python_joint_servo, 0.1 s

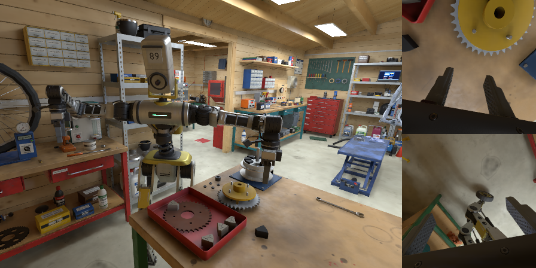R joints 105 106 -78 124 -78 114 80, 242 -442 212, 1 0 -100, -86 -50 0, 110. L joints 63 79 -51 90 -95 102 84, 401 486 140, -1 0 -100, -97 25 0, 48. Torso joints 418. Base. Camera 1153 280 500, -96 -6 -26, -7 100 3
right.servo_j([1.836, 1.845, -1.366, 2.163, -1.369, 1.986, 1.395])
right.gripper.move(0.110)
left.servo_j([1.100, 1.379, -0.898, 1.575, -1.654, 1.785, 1.473])
left.gripper.move(0.048)
torso.move(0.418)
base.move(0.000, 0.000, 0.000)

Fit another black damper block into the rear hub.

left.servo_j([1.215, 1.157, -0.999, 1.341, -1.767, 1.770, 0.967])
base.move(0.000, 0.000, 0.001)
